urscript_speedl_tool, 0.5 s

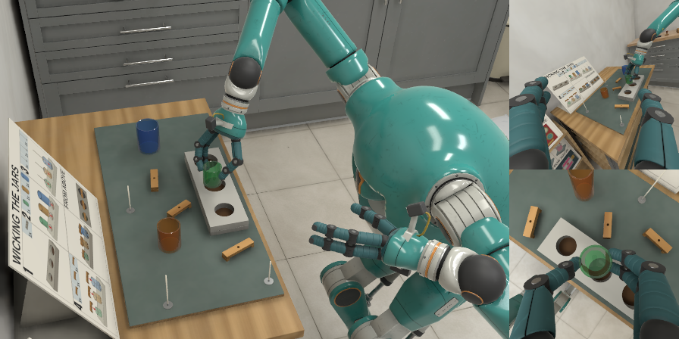R -55 938 1136, -28 89 -37, -82 -1 58, 37, tips 0 -26 145, 12 28 147, -12 27 147. L 173 728 756, -82 7 56, 55 33 77, 126, tips 0 75 145, 12 -74 147, -12 -74 147. Camera 1040, 3 64 77, 100 -4 0

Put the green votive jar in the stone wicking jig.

speedl(in_tool([0.043, -0.099, 0.052, 0.08, 0.00, -0.17]), a=5) # right
rq_move(211) # right
set_thumb([0.000, 0.000, 0.000]) # right
set_index([0.000, 0.000, 0.000]) # right
set_middle([0.000, 0.000, 0.000]) # right
speedl(in_tool([0.000, 0.000, 0.000, 0.00, 0.00, 0.00]), a=5) # left
rq_move(0) # left
set_thumb([0.000, 0.000, 0.000]) # left
set_index([0.000, 0.000, 0.000]) # left
set_middle([0.000, 0.000, 0.000]) # left
